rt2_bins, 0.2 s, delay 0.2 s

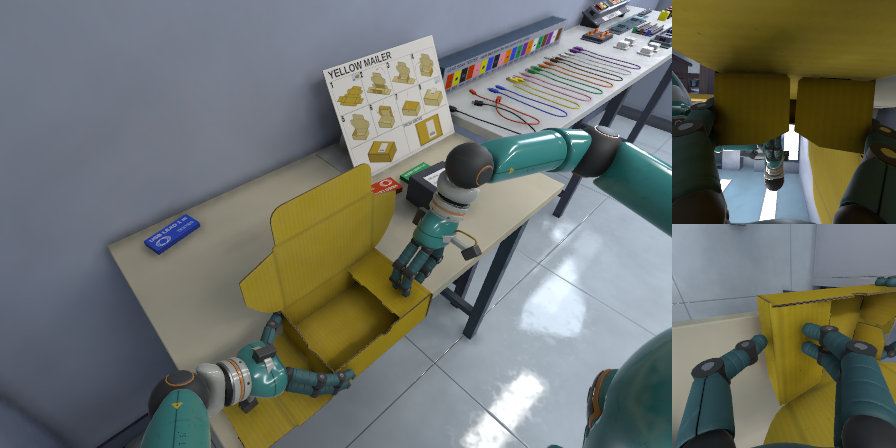R 478 72 879, -2 37 -93, -7 93 37, 38, tips 0 -28 145, 12 28 147, -12 27 147. L 488 278 847, 4 -90 -43, 100 4 0, 126, tips 0 90 135, 12 -73 146, -12 -74 144. Base. Camera 201 453 1444, 58 -44 -68, -60 -80 0

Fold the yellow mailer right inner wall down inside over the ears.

0 127 128 115 103 125 128 180 128 128 128 128 126 127 128 128 127 128 128 128 128 128 128 0 128 129 128 128 128 128 128 129 128 128 128 128
